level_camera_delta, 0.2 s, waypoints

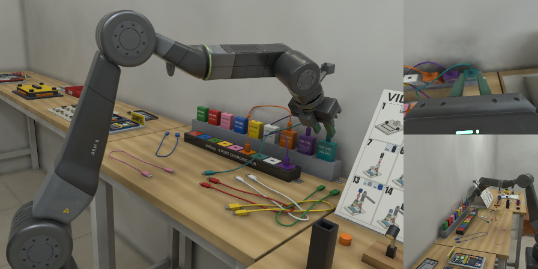R 329 247 880, 52 71 48, 68 0 -74, 30. Base. Camera 385, 1 29 96, 100 -4 0

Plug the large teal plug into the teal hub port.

R480470480500499500500 B500500500
